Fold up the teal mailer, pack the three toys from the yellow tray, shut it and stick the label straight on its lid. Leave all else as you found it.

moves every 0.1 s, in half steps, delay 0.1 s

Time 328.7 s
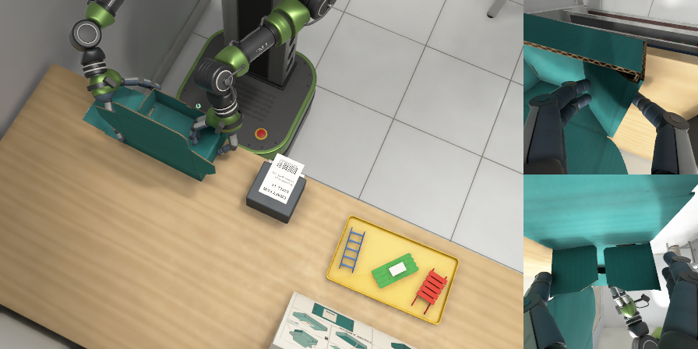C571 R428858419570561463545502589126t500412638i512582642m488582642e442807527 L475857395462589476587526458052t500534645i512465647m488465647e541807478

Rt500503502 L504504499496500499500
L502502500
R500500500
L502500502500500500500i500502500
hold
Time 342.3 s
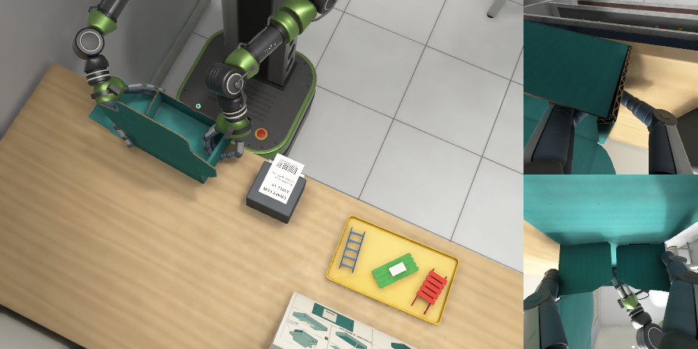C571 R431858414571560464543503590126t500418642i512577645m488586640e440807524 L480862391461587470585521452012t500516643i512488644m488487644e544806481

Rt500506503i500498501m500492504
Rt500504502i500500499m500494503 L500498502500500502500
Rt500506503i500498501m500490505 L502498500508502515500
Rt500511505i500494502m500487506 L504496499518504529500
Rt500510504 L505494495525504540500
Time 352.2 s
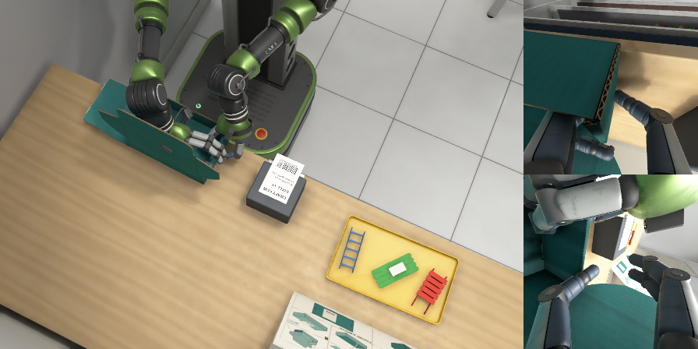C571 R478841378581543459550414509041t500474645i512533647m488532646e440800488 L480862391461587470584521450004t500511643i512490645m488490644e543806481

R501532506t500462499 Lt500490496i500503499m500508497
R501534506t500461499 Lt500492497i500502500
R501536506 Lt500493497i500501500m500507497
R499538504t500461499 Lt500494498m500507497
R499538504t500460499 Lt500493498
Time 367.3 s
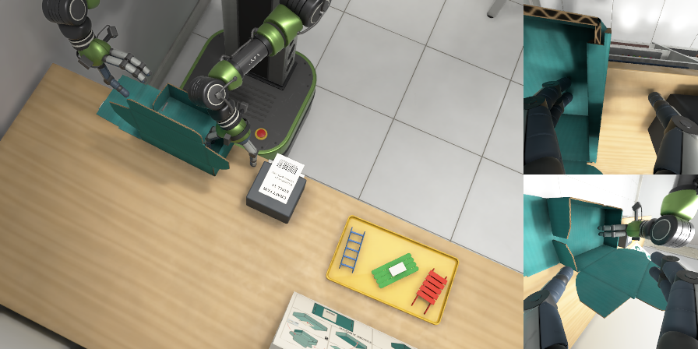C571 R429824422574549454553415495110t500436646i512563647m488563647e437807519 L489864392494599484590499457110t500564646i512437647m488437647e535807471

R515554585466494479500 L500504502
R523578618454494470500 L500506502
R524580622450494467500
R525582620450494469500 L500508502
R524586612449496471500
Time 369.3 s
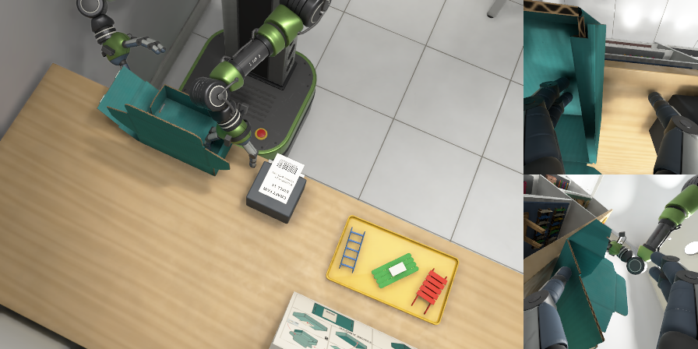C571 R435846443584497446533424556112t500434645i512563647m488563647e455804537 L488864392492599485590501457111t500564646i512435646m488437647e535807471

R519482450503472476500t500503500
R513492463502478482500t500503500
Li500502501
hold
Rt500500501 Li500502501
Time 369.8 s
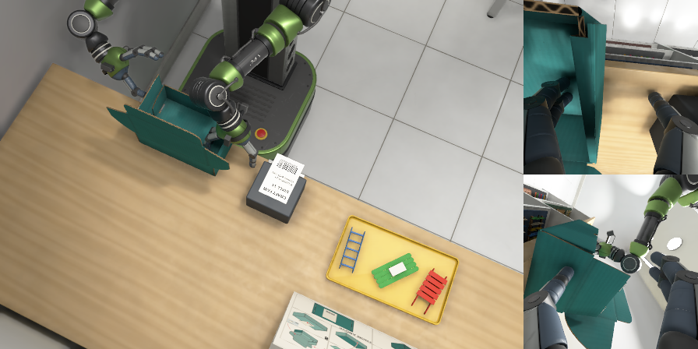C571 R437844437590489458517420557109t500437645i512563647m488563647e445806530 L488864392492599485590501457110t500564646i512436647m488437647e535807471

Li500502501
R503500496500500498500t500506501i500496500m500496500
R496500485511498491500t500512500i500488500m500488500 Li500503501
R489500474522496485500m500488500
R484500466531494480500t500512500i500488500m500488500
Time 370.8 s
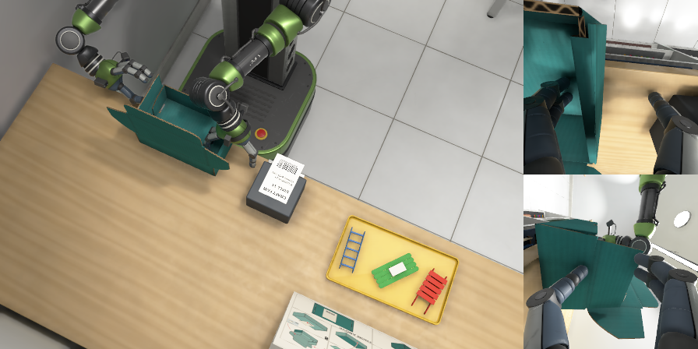C571 R433845428590486458500405531061t500460645i512539647m488539647e436807519 L488864392492599485590501457110t500564646i512436646m488437647e535807471

R497512479523500491500t500511499i500491499m500491499
R498512482521502493500t500514498i500488499m500488499
R500508486t500513497i500488498m500488498 Li500505502
R501504492506500499500t500494501i500502500m500502500 Li500505501
R500500498502500500500t500489503i500506501m500506501
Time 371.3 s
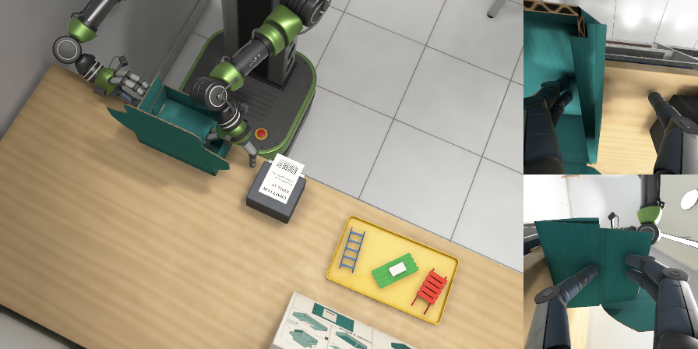C571 R432847424589488455496402518037t500474643i512528645m488528645e433806515 L488864392491599485590501457110t500564646i512436646m488437647e535807471

Rt500486503
Rt500488502 Li500506502
R506500499501500504500t500490501
R511500495511502522500t500492501
R515498490523504543500
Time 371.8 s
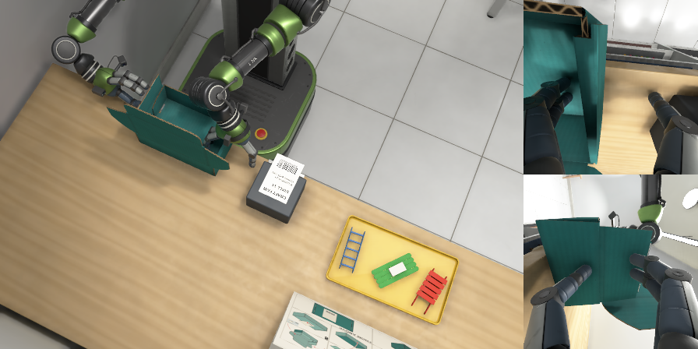C571 R432847424589492455500401516055t500462646i512535647m488535647e433806516 L488864392492599485590501457110t500564646i512437646m488437647e535807471

R520498485529506558500
R520496483532508565500t500497500
R520496483532508567500t500504499i500497500m500497500
R518498482532510567500t500511498i500492499m500493499
R518500484532514567500t500516497i500488498m500489498
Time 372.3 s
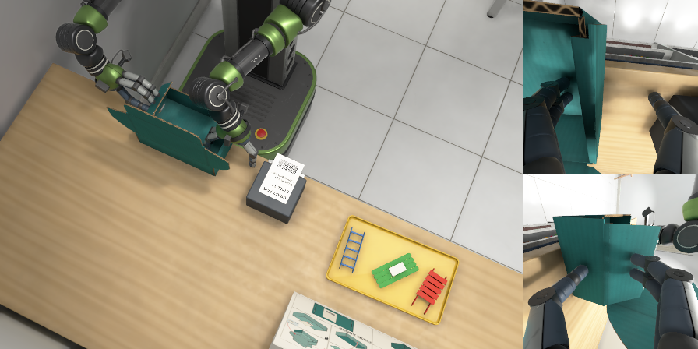C571 R435848421579542455544411493055t500462646i512535646m488533646e438807521 L488864392492598485591501457110t500564646i512436646m488437647e535807471

R520504485532516567500t500514497
R520510486530520566500t500497501i500502501m500506501 Li500507503
R520514486528522564500t500492502i500506501
R518516486522522563500t500490502i500508501
R518520488518522561500t500495501i500506501 Li500507502
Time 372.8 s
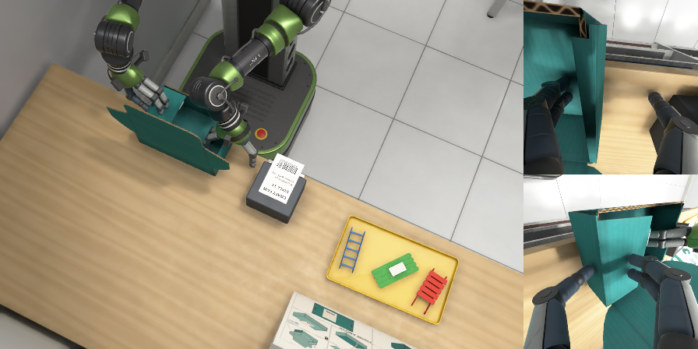C571 R438851418542582460577445468053t500464646i512535646m488534647e439807519 L488864392492599485590501457110t500564646i512436647m488437647e535807471

R515524494509518556500t500499500m500501500
R513524496504512549500t500501500i500501501 Li500508502
R508518499500506532500i500499500
R504510501i500498500
Ri500497500
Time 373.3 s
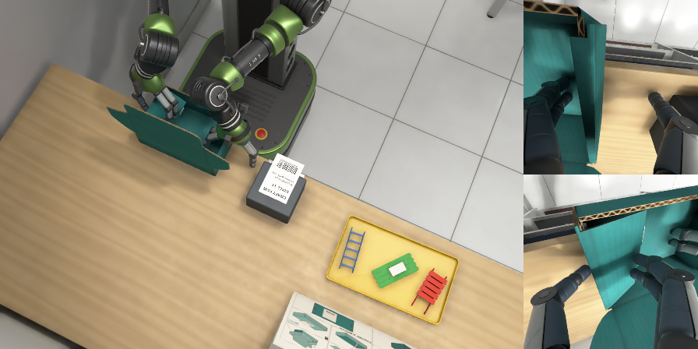C571 R440855417511591461587472459056t500463646i512539647m488535647e440807517 L488864392491599485590502457110t500564646i512436647m488437647e535807471

Ri500497500
Ri500496500 Li500509502
R500502502500500502500t500504500i500499500m500496500
R497504504t500505500i500500499m500495500
R495506505497502504500t500505500m500495500
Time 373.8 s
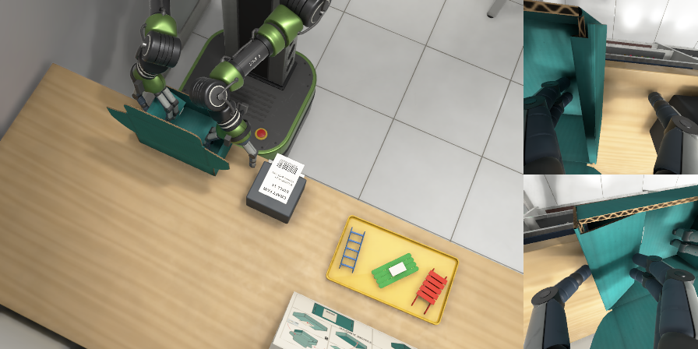C571 R440855417510591460587472459052t500466646i512539647m488532647e440807517 L488864392491599485590502457110t500564646i512436647m488437647e535807471

R491506509495502505500t500505500m500495500 Li500509502
R491506509493502505500t500506499i500495500m500495499
R489506509493502505500
R489508509493502505500t500505499i500493500m500493499 Li500510502
R489508509495502505500m500493499
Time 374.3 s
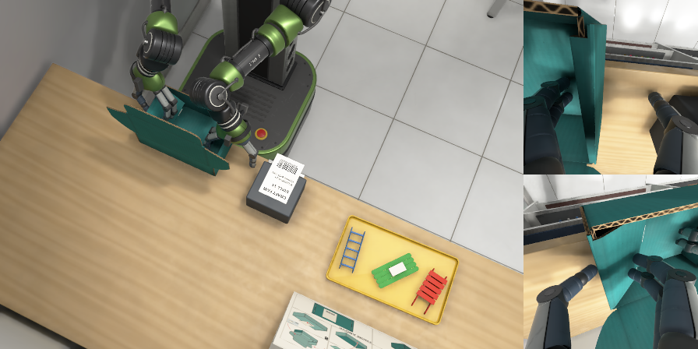C571 R438857418507590456587473458044t500473645i512538646m488532647e439807520 L488864392491599485590502457110t500564646i512436646m488437647e535807471

R491508509495502505500t500503499m500493499
R493506507497502506500t500502499i500494499m500493499
R493506507497502506500m500493499 Li500511502
R493506507497502506500t500501500
R491506509495502505500i500496500
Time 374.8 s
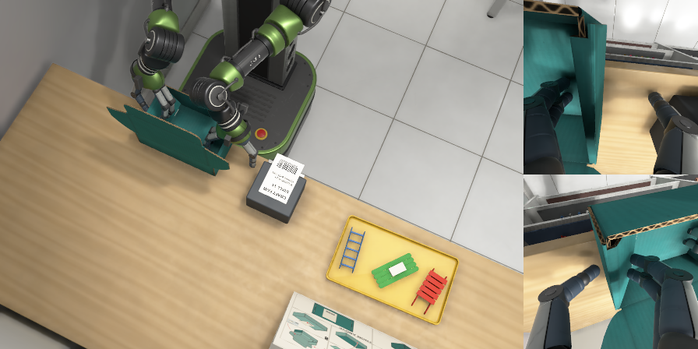C571 R436858419502589454587476458038t500476644i512534646m488530647e439807523 L488864392491599485590501457110t500564646i512436646m488437647e535807471

R491506509495502505500t500502500i500496500m500493499
R493506507495502505500t500503500i500495500m500492499 Li500511503
R497508506t500504499i500495499m500491498 Li500512503
R499508504499500504500t500504499i500494499m500490498
R502508502499500504500t500505499i500494499m500489498
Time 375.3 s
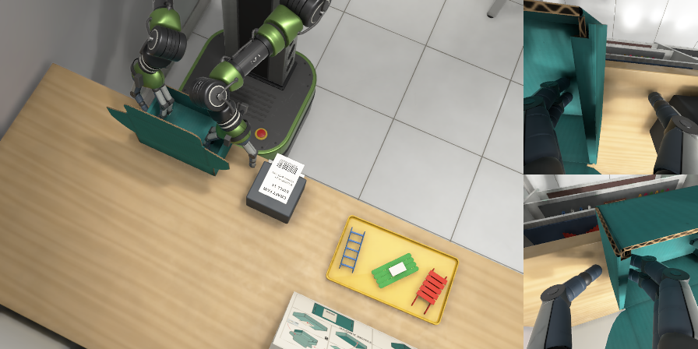C571 R435860420499587451588478458031t500480643i512529646m488527646e439807525 L488864392491599485590501457110t500564646i512436646m488437647e535807471

R504508501t500505499i500494499m500489498 Li500512503
R504510499t500505499i500494499m500489498
R502512500500500502500t500505499i500493499m500488498
R500510500t500505498i500493499m500488497
Rt500506498i500493499m500487497 Li500513504
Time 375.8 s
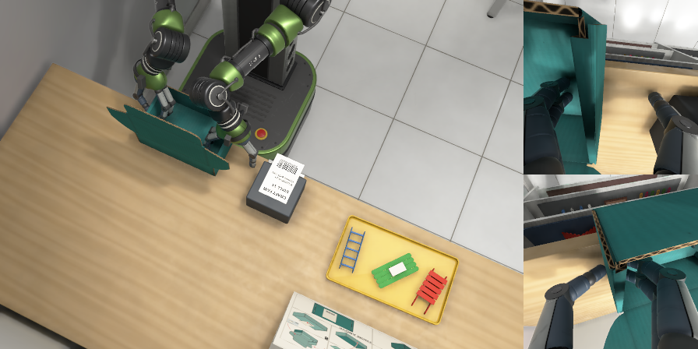C571 R436861419498587450588479458020t500486642i512524645m488522646e439807524 L488864392491598485591501458110t500564646i512436646m488437647e535807471

Rt500506498i500493499m500487497
Rt500507498i500492499m500487497
Rm500486497 Li500513503
Rt500508497i500491498
Rt500509497m500485496
Rt500510496i500490498
Rt500511495i500489497m500484495 Li500513502
Rm500483495
Rt500512495i500488497
Rm500482494 Li500513502
Rt500513494i500487496m500481494
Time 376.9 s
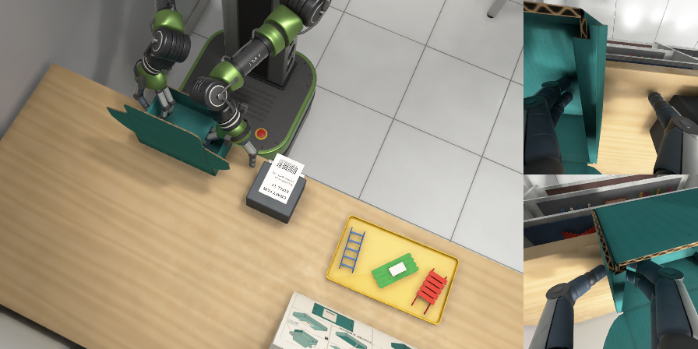C571 R436861419498587450588478458018t500487642i512523645m488522646e439807525 L488864392491598485591502458110t500564646i512437647m488437647e535807471

hold
Rt500515493i500486495m500480493
hold
Rt500516492i500486496m500480493
R498506502500502498500
R497506504494502481500t500517491i500485495m500479492 Li500514503
R496504503485500462500
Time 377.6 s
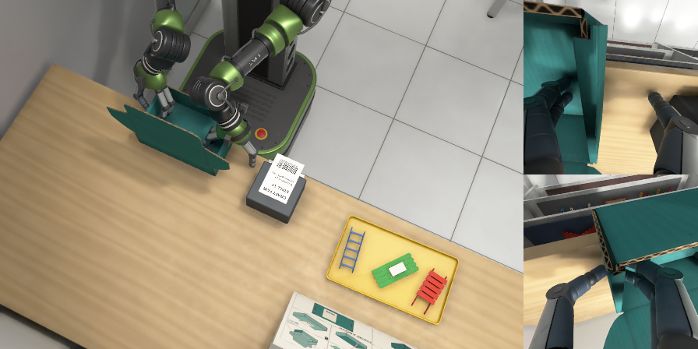C571 R436861419498587450588477458017t500487642i512522645m488521646e439807525 L488864392491598485591502458110t500564646i512437646m488437647e535807471

R496504503479500449500t500518491i500484495m500477492
R497500504478500451500
R500500502492500481500t500518492i500482494m500474490
R504500501508500517500t500518491i500482493m500472488
R506500497519502543500t500520491i500482493m500470487
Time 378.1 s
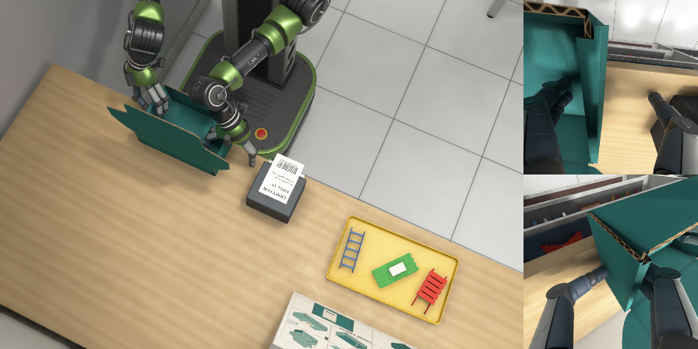C571 R436861420520579442579452462013t500490640i512519645m488521647e439806531 L488864392491599485590501457109t500564646i512438647m488437647e535807471

R506502497521502551500
R504504499517502537500t500520490m500473489 Li500512503
R502506498510502519500
Rt500523488i500485495m500476490 Li500513502
hold
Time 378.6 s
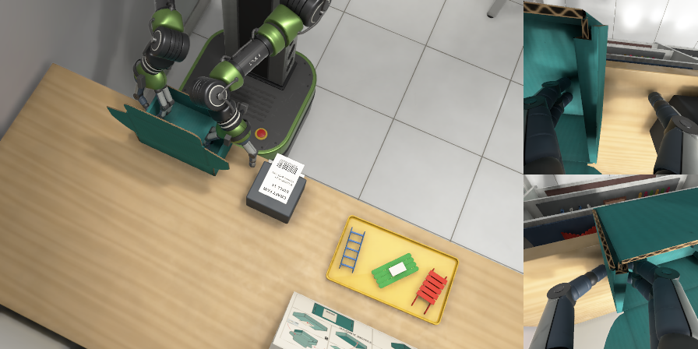C571 R436861419498587450588478458012t500488642i512518644m488517645e439807525 L488864392491598485590502457110t500564646i512437647m488437647e535807471

hold
R498506502494500481500
R496506501485500462500
R496504501479498447500
R498502502479498449500
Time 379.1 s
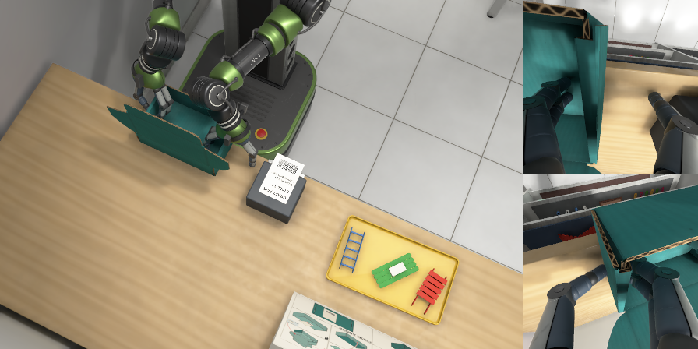C571 R436861420509584446584465459012t500489642i512517644m488518646e439807529 L488864392491598485590501457110t500564646i512437646m488437647e535807471

R502502500490500481500
R504502497506502517500t500520489m500475488
R509502495518502545500 Li500511503
R509502495521502551500 Li500510503
R506502497517502539500
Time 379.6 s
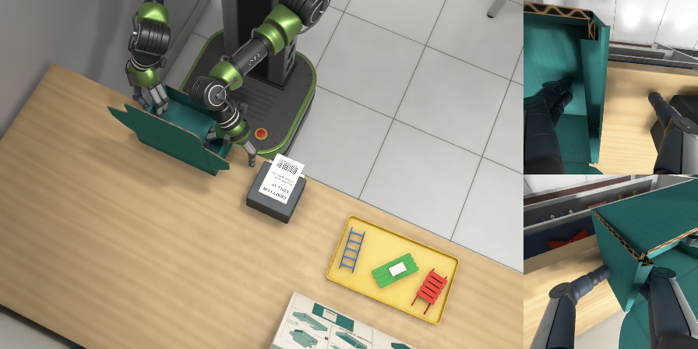C571 R436861420508584446585466460006t500492641i512514643m488516645e439807527 L488864392492599485590501457109t500564646i512438646m488437647e535807471

Ri500490497m500478491
Rt500521488i500489496m500478491
hold
hold
hold
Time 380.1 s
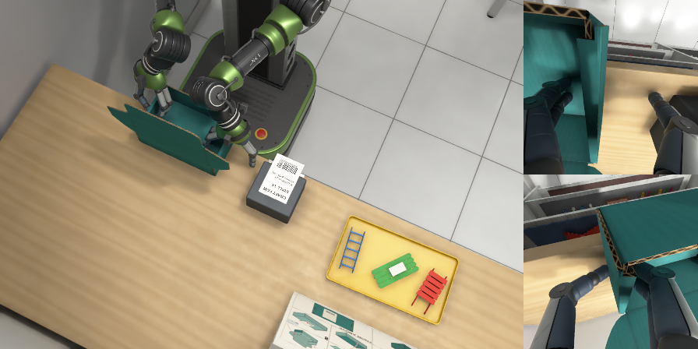C571 R436861420497587451588480458003t500492641i512512643m488513644e439807524 L488864392491599485590501457109t500564646i512438647m488437647e535807471

Li500510503
L504490503t500492500i500511501m500508500
L504450503t500489500i500512500m500511500
L502412502497500496500t500489500m500511500
Rt500520489i500488496m500477490 L498388502498502500500t500489500i500509499m500511500
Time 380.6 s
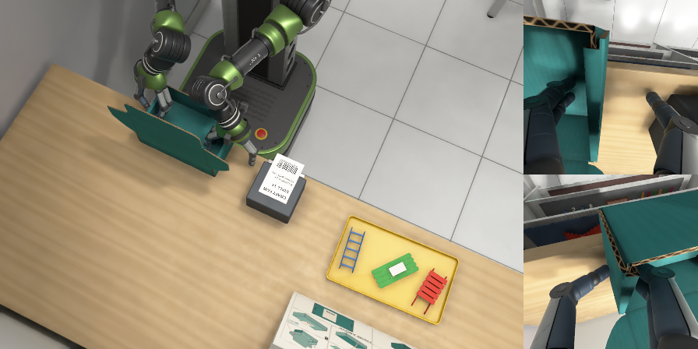C571 R436861420497587451588480458003t500493641i512513643m488513644e439807524 L489860392493599485590500457093t500556646i512448647m488445647e535807471

L489396507505506511500t500489500i500511500m500512500
L476416511511510524500t500489500i500511500m500512500
L463440517517514537500t500489500i500512500m500512500
L453458520522518547500t500493500i500505500m500506500
L447468523527520554500t500491499i500507499m500507499
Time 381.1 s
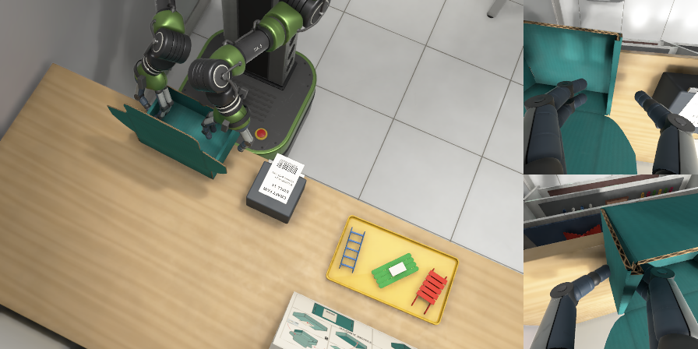C571 R436861420497587451588479458003t500493641i512513644m488513645e439807524 L484841394478597492587516452062t500540646i512462647m488461647e535807470

L445472523529522558500t500497500i500503500m500503500
L443474523529522558500t500492499i500506499m500506499
L443476523527522558500t500481495i500516497m500516497
L441476522527522558500t500495499i500504499m500504499
Ri500487494m500476489 L440476524527520558500t500505501i500497501m500498501
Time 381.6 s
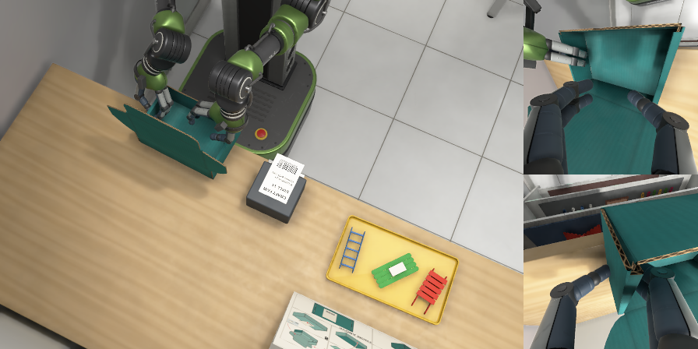C571 R436861420497587451588479458003t500493641i512513644m488513645e439807524 L470835399441579517562558448035t500525643i512473645m488473645e535806469

L436480524525520554500
L430484525522518547500
L422492526517516537500
L413500529513512526500m500499500
L405506530508510515500
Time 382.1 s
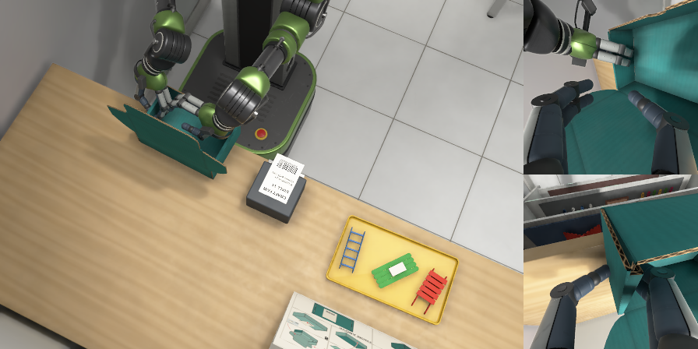C571 R436861420497587451588480458003t500493641i512513644m488513645e439807524 L455831405422549538530583453050t500534645i512467647m488468647e533806466

L399512531505510509500
L397516531503508504500
L399518531501508504500
L418524526
L447532517500504502500
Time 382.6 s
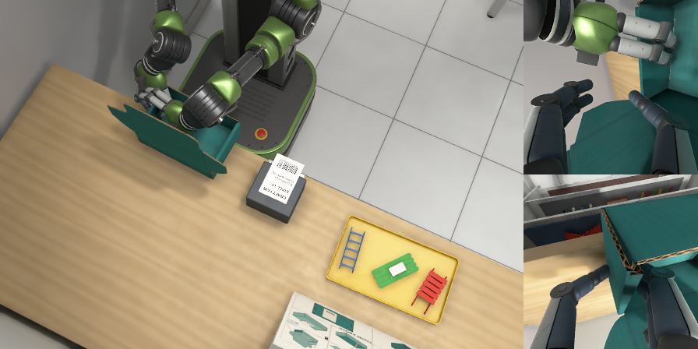C571 R436861420497587451588479458003t500493641i512513644m488513645e439807524 L433834411422543545521587455050t500534645i512467647m488467647e526805460

L476538511
L493534507
L499530506
L501526504
L503526504t500501500
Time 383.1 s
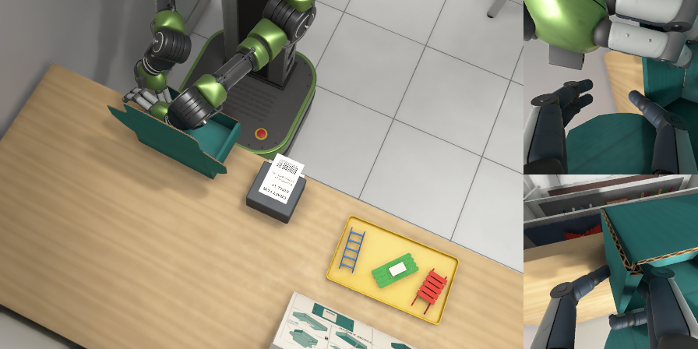C571 R436861420497587451588479458003t500493641i512513644m488513645e439807524 L428841413422542546520587454048t500532645i512467647m488467647e525804460

L503530506
L503530508t500508502
Lt500513503
Lt500517503
Lt500521503
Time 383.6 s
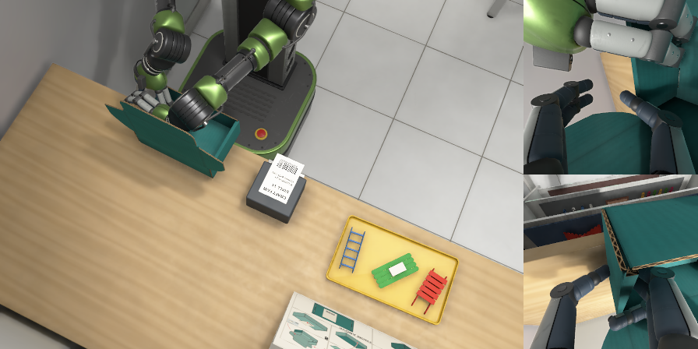C571 R436861420497587451588480457003t500493641i512513644m488513645e439807524 L428843412422543545520586453037t500521643i512467647m488467647e525804460

Lt500524503
Lt500527503
Lt500528503
Lt500530503
Lt500531502
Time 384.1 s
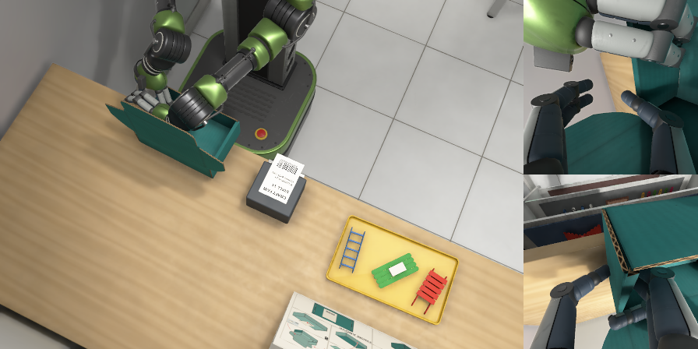C571 R436861420497587451588480458003t500493641i512513644m488513645e439807524 L428843412422543545520586452040t500524644i512467647m488467647e525804460

L503522508t500533502
Lt500534501
Lt500536500
Lt500537500
Lt500538499
L505504507t500541498i500498500m500498500
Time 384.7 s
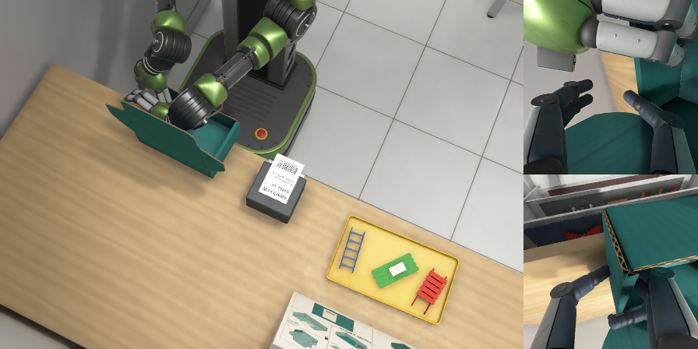C571 R436861420496587451588480458003t500493641i512513644m488513645e439807524 L428842413422543545520586452043t500527645i512467647m488467647e525804460

R500498500 L505464507
R500496498 L515432496500498498500
R499496492500500500500 L534416474488494496500
R500496486t500518490i500485493m500474487 L561414450473490494500t500514497
R503494478 L586422433459486491500t500487502
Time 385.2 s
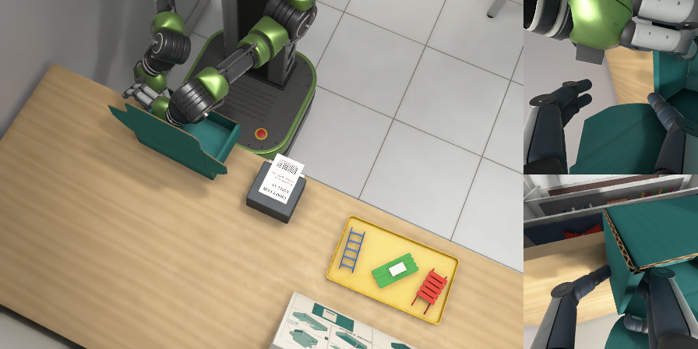C571 R436861418497587451588480458003t500494641i512515645m488513646e439807523 L432829409422548540524582448083t500566643i512465647m488466647e527805461

R503496474t500515492i500485493m500478489 L599432422453484488500t500473503
R502498470t500511496i500490496m500482492 L604440417452482484500t500473502
R502500468t500510496 L604442413454480480500t500483500
R500498468 L602444413456478478500t500492499
R500498468 L602444413459476476500
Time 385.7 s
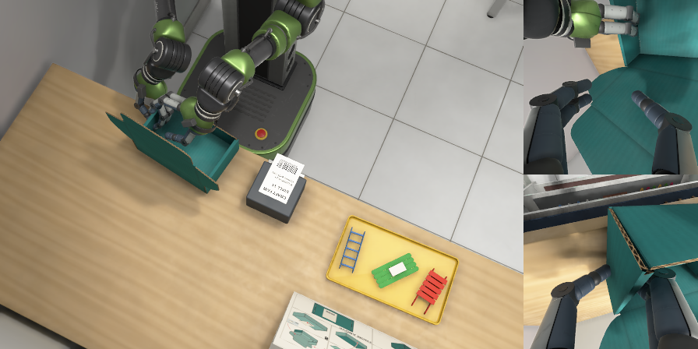C571 R436861412497587451588480458004t500493641i512515645m488513646e440807517 L454816390425566510541557428055t500537646i512465647m488466647e531806463

R502498470 L602442413461474473500
R502500470 L602442413463474471500
R502498470 L602442413468472470500
R502500470 L602444413472472470500
R502498470 L602444413474470468500
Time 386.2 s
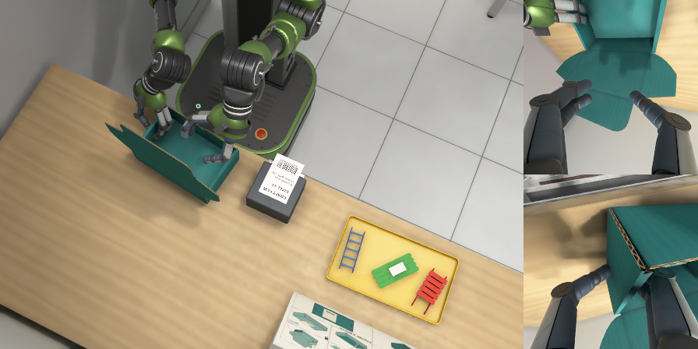C571 R437861404497587451588480458004t500493641i512515645m488513646e441806510 L477804370442578478563527428053t500536645i512465647m488466647e530805459

R502500470500498500500 L602444413476470467500
R502498470 L601444410480468467500
R502498470 L601444410484468466500
R502498470 L601444410488468466500
R501498476 L582452428492472471500
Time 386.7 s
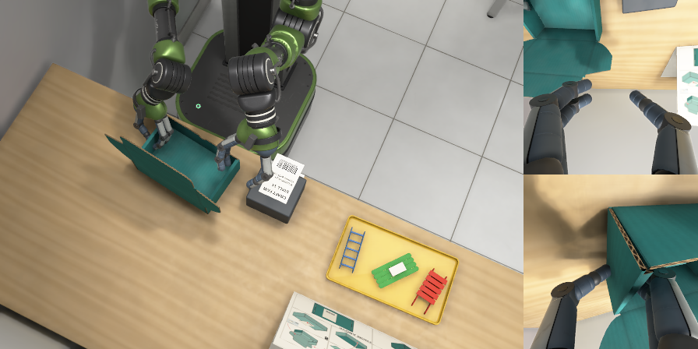C571 R437861398497587451589480458004t500493641i512515645m488513646e442805503 L499793350469585457582500442053t500536645i512465647m488466647e527801446

R500498486 L550470456
L520486485497492492500
L504496501
hold
hold
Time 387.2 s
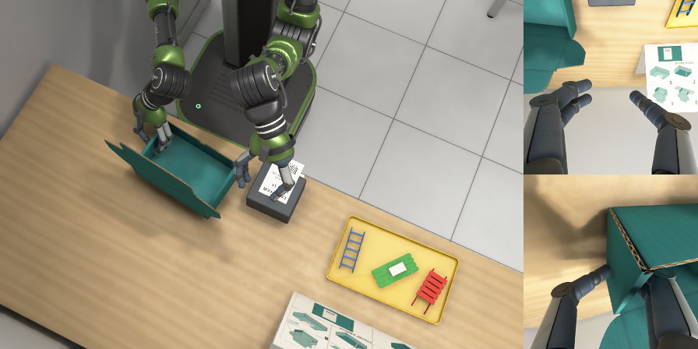C571 R437861396497587451589480458004t500493641i512515645m488513646e442804501 L506789345479586453585492449053t500536645i512465647m488466647e526799441

R500500502
hold
R498500502 L498500502
R498500502
hold
hold
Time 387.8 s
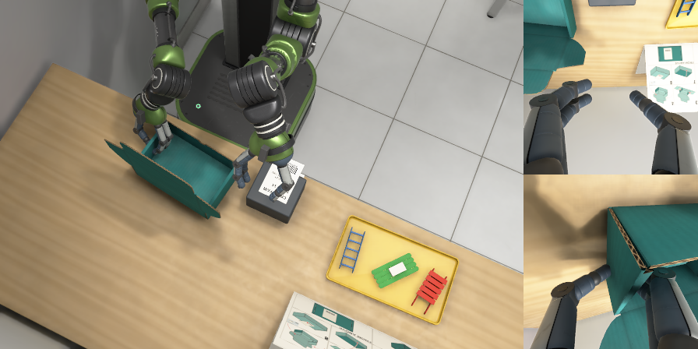C571 R437861395497587451589480458004t500493641i512515645m488513646e442804501 L506790344480586453585492449053t500536645i512465647m488466647e525799441

hold
Rt500505498i500495498m500490496
Rt500501500i500499500m500499500 L500498502
Rt500498500i500502500m500501500
Rt500497500i500503500m500503500
Rt500496500i500504500m500503500
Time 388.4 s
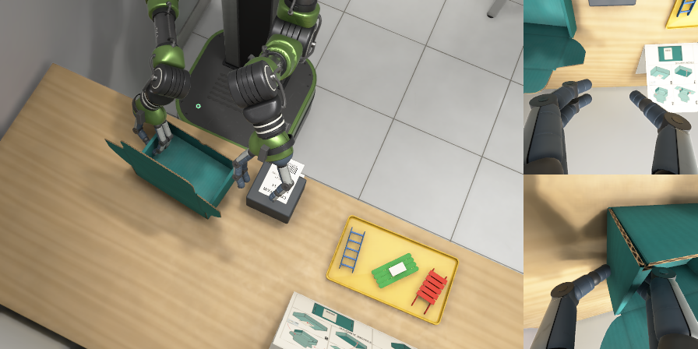C571 R437861395497587451589480458007t500492642i512516645m488515647e442804501 L506790344480586453585492449053t500536645i512465647m488466647e525799441

Rt500489502i500508501m500509500
Rt500480503i500515501m500516500
Rt500481503i500512501m500514500
Rt500486502
hold
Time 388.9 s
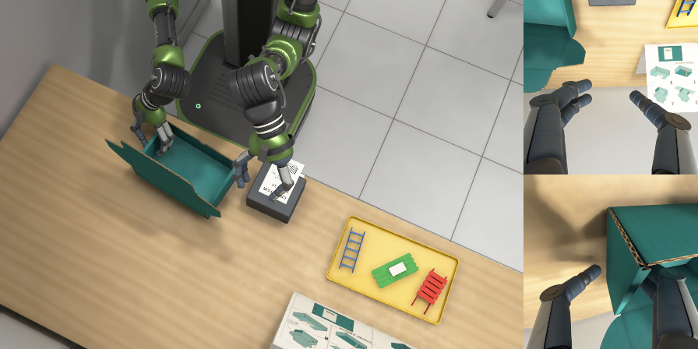C571 R437861395497587451589480458041t500472645i512530646m488530647e442804501 L506790344480586453585492449053t500536645i512465647m488466647e525799441

hold
Rt500498500
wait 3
R500496502
R500474502
R500438502
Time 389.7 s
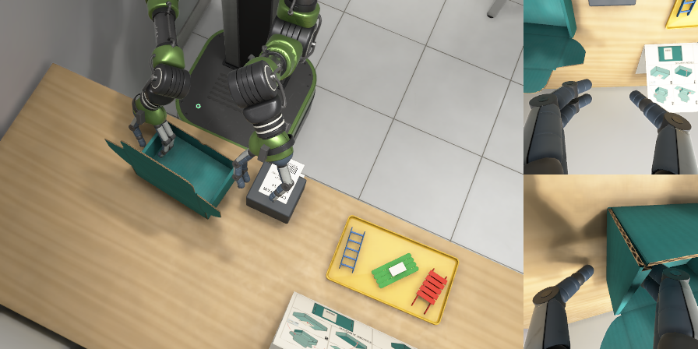C571 R437861395497587451589480458048t500467645i512531646m488532647e442804501 L506790344480586453585492449053t500536645i512465647m488466647e525799441

R497406506
R491392511
R470398528501496496500
R442416555501492492500
R417432578501488490500
